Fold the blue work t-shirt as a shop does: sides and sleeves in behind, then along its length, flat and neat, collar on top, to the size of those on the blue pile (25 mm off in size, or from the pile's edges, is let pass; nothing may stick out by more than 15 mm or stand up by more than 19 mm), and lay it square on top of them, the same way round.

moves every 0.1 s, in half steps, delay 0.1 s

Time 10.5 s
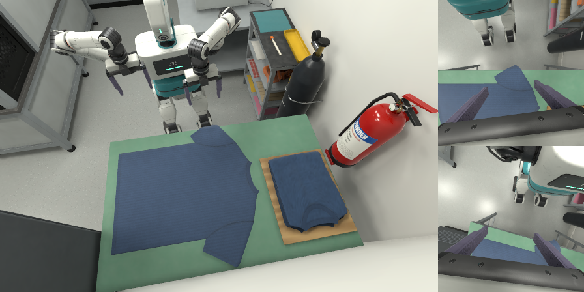C562 R398689428500600500595500530128e330643453 L480691414500600500595500530128e509640482

hold
R500496500 L500496500
R500486500e500488500 L500488500e500488500
R500474500e500472500 L500474500e500472500
R500464500e500462500 L500462500e500460500
R500454500e502458500 L500454500e498458500
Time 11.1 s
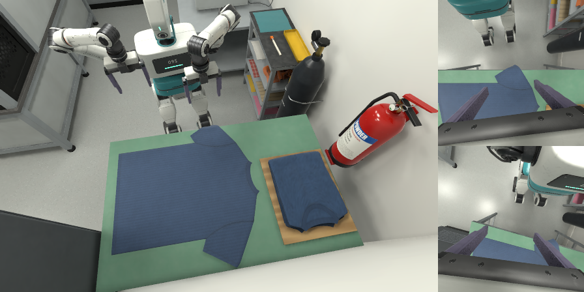C562 R398686428500600500595500530128e330640453 L480688414500600500595500530128e509637482

R500448500e504456503 L500448500e496458499
R500454500e502458502 L500452500e498460500
R500458500e500460500 L500458500e500460500
R500460500e500460500 L500462500e502460500
R500462500e498460500 L500464500e502460500
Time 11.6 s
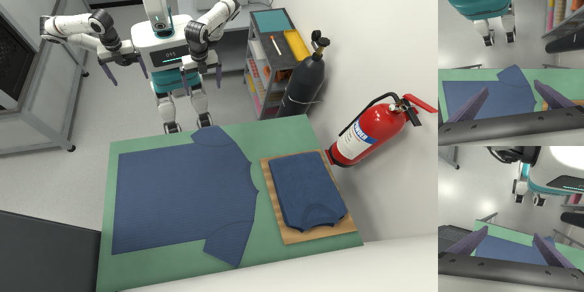C562 R398672428500600500595500530128e331629454 L480674414500600500595500530128e508625482

R500462500e498460500 L500462500e502460500
R500462500e500460500 L500460500e500460500
R500460500e500460500 L500460500e500460500
R500462500e500460500 L500462500e500460500
R500460500e500460500 L500460500e500460500
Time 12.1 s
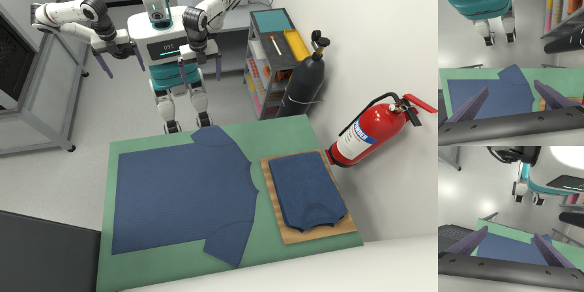C562 R398662428500600500595500530128e331618454 L480663414500600500595500530128e509614482

R500462500e500460500 L500462500e500460500
R500460500e500460500 L500460500e500460500
R500462500e498460500 L500462500e502460500
R500468500e496462497 L500468500e504460501
R500482500e496474497 L500482500e504470501
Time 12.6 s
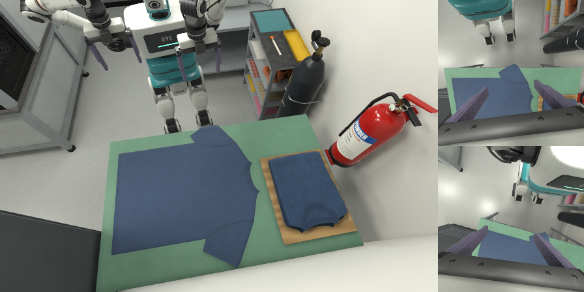C562 R398651428500600500595500530128e331607454 L480653414500600500595500530128e509603482

R500494500
hold
hold
hold
hold
E504504
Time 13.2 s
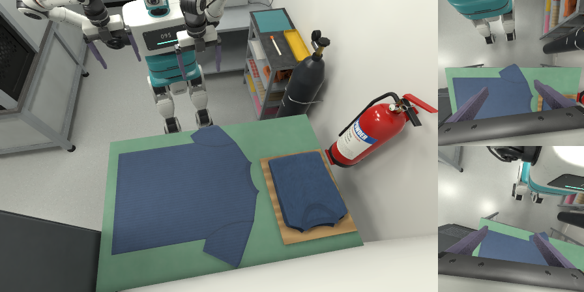C562 R398650428500600500595500530128e330603453 L480652414500600500595500530128e509600482

E520521
E543545
E558562
E555558
hold
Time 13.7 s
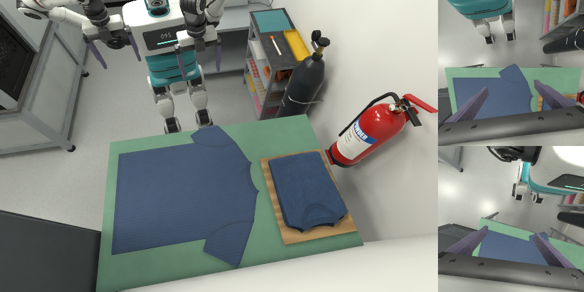C562 R398650428500600500595500530128e330603453 L480652414500600500595500530128e509600482

hold
hold
hold
hold
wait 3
R498500499500502500500
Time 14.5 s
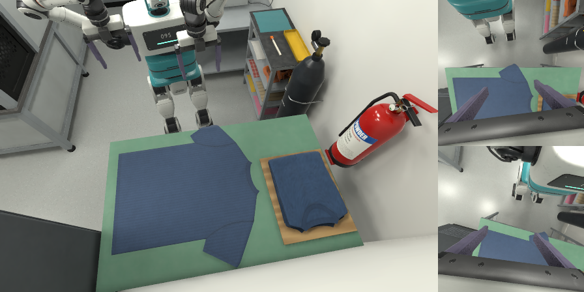C562 R398650428500600500595500530128e330603453 L480652414500600500595500530128e509600482

R495498496498504499500
R490498492499508497500
R484498487499512497500e489502511
R479496483497514497500e487500516
R476496479495518496500e481502518
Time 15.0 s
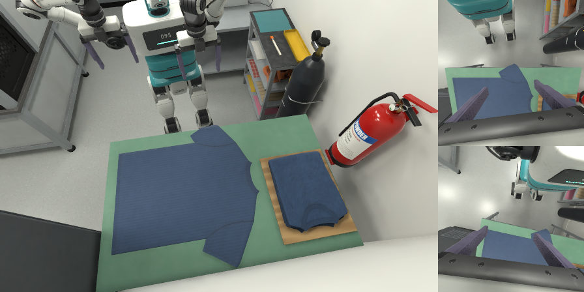C562 R396649426502600499597499523128e329604454 L480652414500600500595500530128e509600482

R471496477496522494500e479506519
R464496476496524494500e475508522
R459496474497526492500e472510525
R454498470497530492500e469514526
R450500470496532490500e467518527
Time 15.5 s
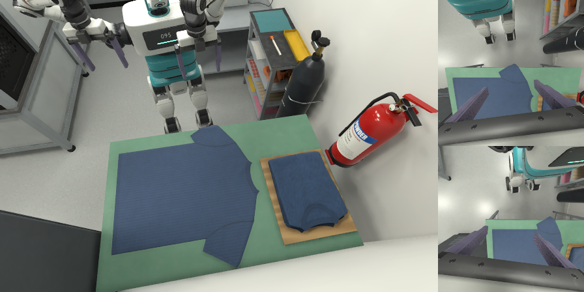C562 R386648420508600495600492501128e322606460 L480651414500600500595500530128e509599482

R445500470496534488500e466520529
R441504471499536487500e466524529
R439508470499538487500e464528528
R436514471500538485500e464532528
R434520472503538484500e464536528
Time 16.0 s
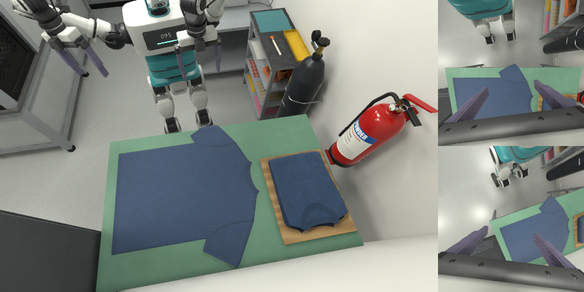C562 R371649411518598489592480468128e312612468 L480651414500600500595500530128e509600482

R435526473503538484500e464542524
R439532474505536483500e465546520
R443540476508536482500e469548517
R447548478508536482500e470552514
R454554476510534480500e473556508
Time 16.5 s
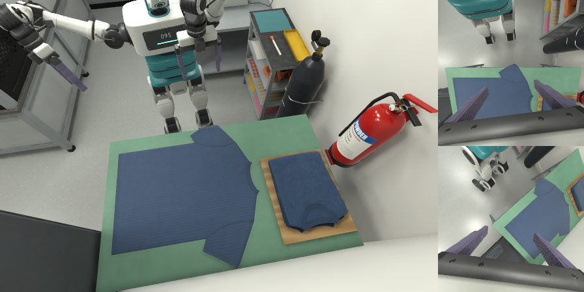C562 R354658404531594486570467437128e302625474 L480652414500600500595500530128e509600482

R462560477512530481500e478556501
R473566478514528482500e480558496
R485570479516526483500e484556491
R496574479517522485500e489554485
R505576478517520485500e492558477
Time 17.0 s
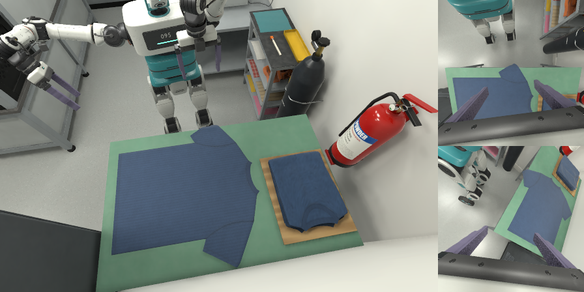C562 R346676398544589487544466417128e296641474 L480651414500600500595500530128e509599482

R516576478518518488500e496556472
R526576479519514491500e501550466
R535574480518510493500e504546460
R541568480517508496500e509538458
R546564483515508500500
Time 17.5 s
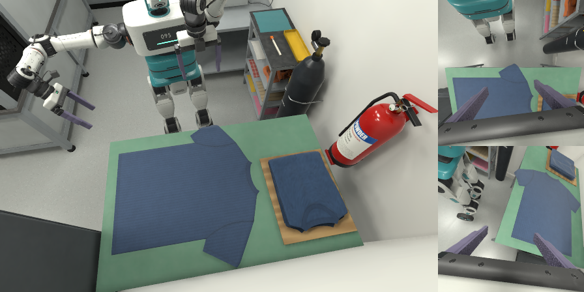C562 R353696392552585496529478407128e296655466 L480651414500600500595500530128e509600482

R549562486514506502500e514530456
R549558486514504504500e519518454 Le502500501
R547552485512502507500e520510452
R550550484511502511500e525502445
R544546488510502513500e526496453 Le502498501
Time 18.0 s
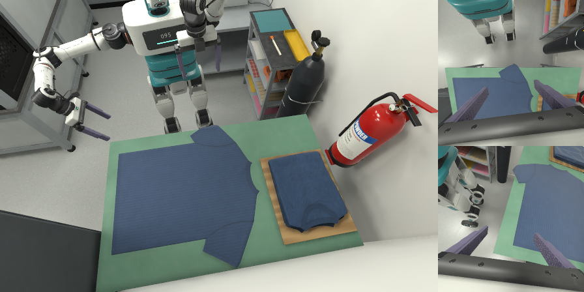C562 R366712388549587506526492404128e300662453 L480651414500600500595500530128e509599482

R532540490507502514500e524492458 Le502502501
R526534489504502517500e525488461 Le500504500
R522530488503502519500e526482463 Le500504500
R516526487501502518500e527480466
R508522486500502520500e525474471
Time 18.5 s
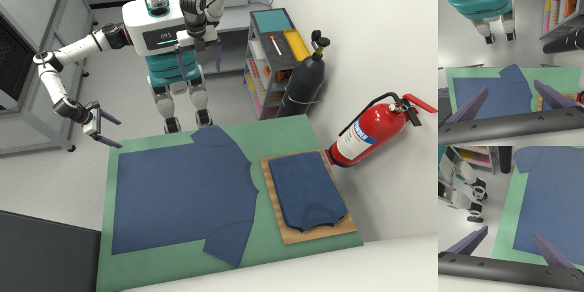C562 R374722385535593510525501403128e308659441 L480651414500600500595500530128e510600482

R500518485499504519500e524472473
R495514485497504518500e519474482
R491510485497504518500e518478484
R489506485495504517500e520474483
R487504484495504517500e519470486
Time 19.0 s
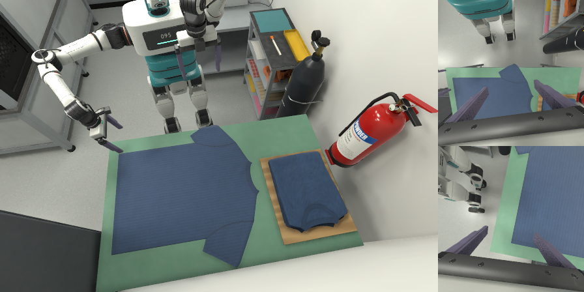C562 R373726381518598507521503402128e314653435 L480652414500600500595500530128e509600482

R485502485496502516500e519474486
R483500484496502514500e515478491
R484498487495504513500e511480494
R486498487495504511500e510480496
R487498490496502509500e508486497
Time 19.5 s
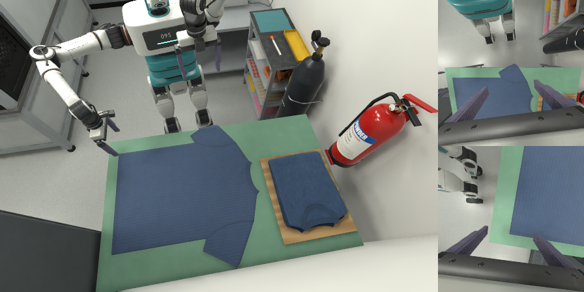C562 R369726376505600502517501402128e318646432 L480651414500600500595500530128e509600482

R490498492497502507500e505492498
R492498494498502506500e504490500
hold
R498498499
hold
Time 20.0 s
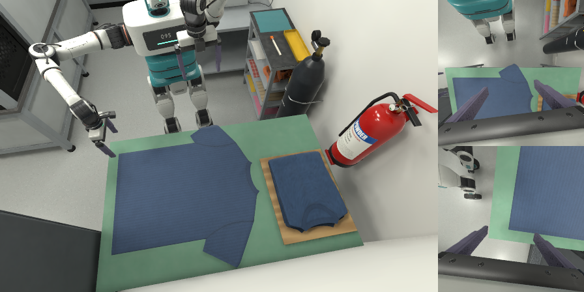C562 R367725375500600500516500401128e320643431 L480651414500600500595500530128e509600482

hold
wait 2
L499506497501498503500
L498516495502494505500
L499528493504488510500
L497540492506482516500e531524487
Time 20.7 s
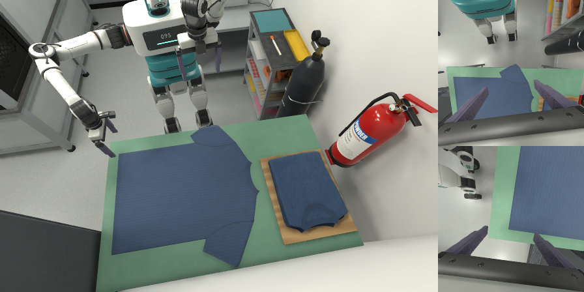C562 R367725375500600500516500401128e320643431 L480654414497600501594502533128e510601481

L496550490507474520500e545534482
L494560489510468524500e550544480
L490568492514464528500e554554479
L488576493517458531500e560564482
L490580494521450533500e565574486
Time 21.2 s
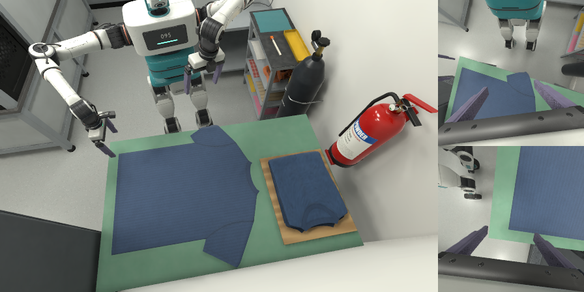C562 R367725375500600500516500401128e320643431 L478670411474596507579517559128e522611476

L491584496527446533500e565582490
L492584499533440535500e566590497
L493584501537436535500e566596508
L498584506542432535500e565598521
R500500500 L502584510547430533500e560598532
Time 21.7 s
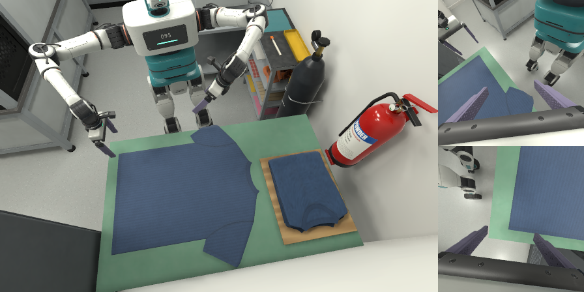C562 R367725375500600500516500401128e320643431 L476690411444582509535513593128e539634475

L508582512551428532500e556596543
L513578514555428530500e550596551
L521576517557430528500e542584559
L528576521558432527500e536578569
L533572525559434525500e531566571
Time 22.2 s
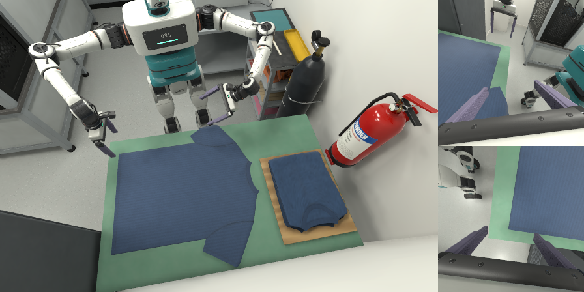C562 R367726375500600500516500401128e320642431 L479715415418557495467461586128e553659487

L539568527557436524500e526552578
L540566530556440521500e519546578
L541560530552444520500e514532569
L541556530547450518500e511520566
L539550531542456513500e508514560
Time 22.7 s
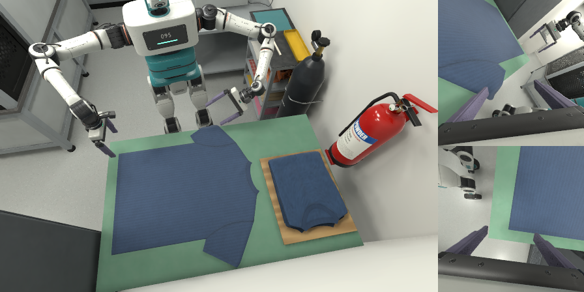C562 R367725375500600500516500401128e320643431 L490733422416548473446420526128e560673508

L534542532538462512500e505508554
L531534528532466511500e504502547
L527528524525472508500e502500536
L521522517519480506500e502498527
L514516513514488504500e500502515
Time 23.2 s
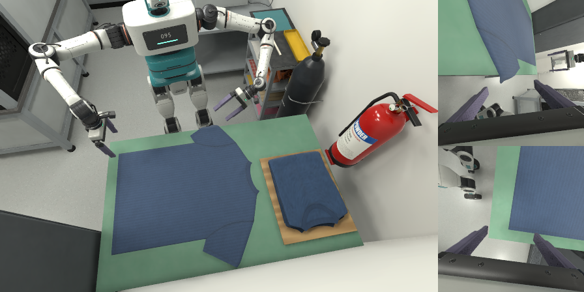C562 R367725375500600500516500401128e320643431 L499743430422549462454413483128e561675521

L508508508508494501500e501498509
hold
hold
R498524495500500500485e500516496 L486508492
R496546490500500500470e502530490 L471516486498500499495
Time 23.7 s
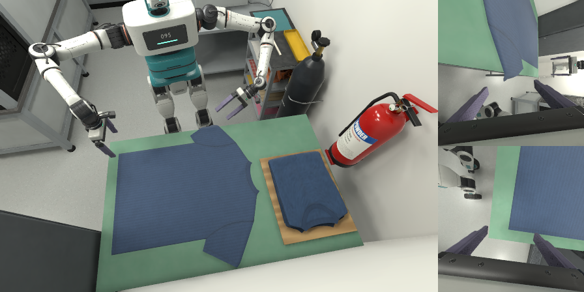C562 R367726375500600500516500401128e320643431 L500744431423550461455414477128e561675524

R495554487 L466518483
R496548488500500500460 L467516486500500500492
R496544490498500499460 L470516488
R495544491498500499460 L473516487
R495540491 L474516489
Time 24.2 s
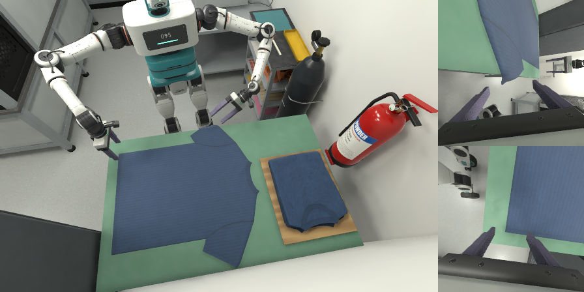C562 R366738372500600500516500401088e322649428 L492748427423550461455413477120e560679518

R497536492500500500465 L477514488500500500495
R499532493 L479512489
R500530496500500500460 L479512489
R499528497500500500468 L480512491
R498524499 L483510493500500500495
